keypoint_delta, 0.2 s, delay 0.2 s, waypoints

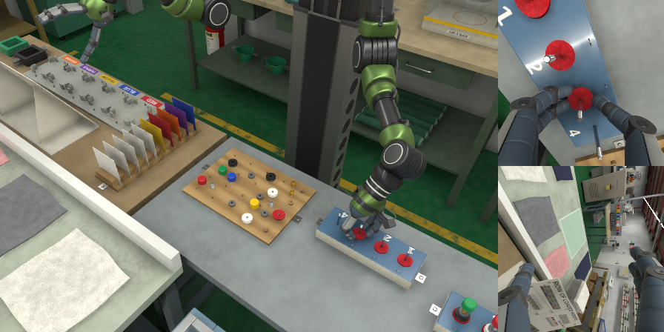R -480 495 994, -71 44 -55, -35 -90 -27, 126, tips 0 -75 146, 12 74 147, -12 74 147. L 272 856 644, 1 100 0, -92 0 -40, 26, tips 0 23 145, 12 -20 146, -12 -21 147. Base. Camera 897, -1 69 72, 100 1 0

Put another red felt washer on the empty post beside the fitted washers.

R500500500i500500500m500500500 L500501500504499502496499498t500500500m500501500 B500500500
